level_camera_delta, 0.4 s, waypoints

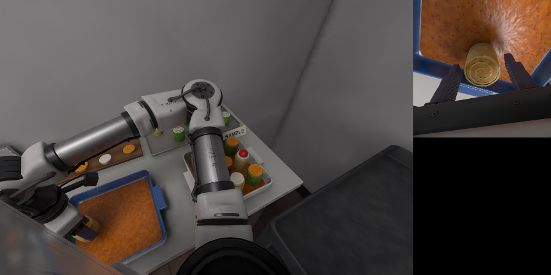R -316 456 131, 0 100 -1, 86 0 -51, 66. Base. Head 22 45. Camera 509, 0 71 71, 100 0 0

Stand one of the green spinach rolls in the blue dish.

R525461548500500500500 B500500500
